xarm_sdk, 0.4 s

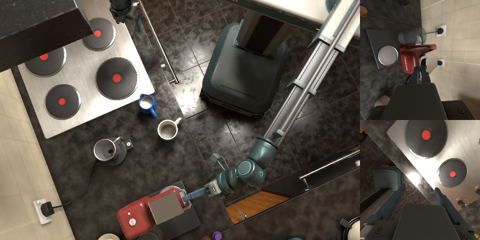R 348 -561 175, 0 0 -100, 0 -100 0, 80. L 877 -117 280, 59 -58 -56, 40 -39 83, 8. Camera 803 -171 1353, -14 -6 -99, -36 93 0
right.set_servo_cartesian([348.4, -561.1, 174.9, -179.9, 0.1, 0.0])
right.set_gripper_position(850)
left.set_servo_cartesian([876.8, -117.1, 279.5, 124.1, 0.4, 45.3])
left.set_gripper_position(84)

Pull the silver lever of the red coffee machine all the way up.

right.set_servo_cartesian([348.6, -560.9, 174.8, -180.0, 0.1, 0.0])
left.set_servo_cartesian([879.3, -118.9, 291.3, 120.8, 0.3, 45.3])
left.set_gripper_position(52)
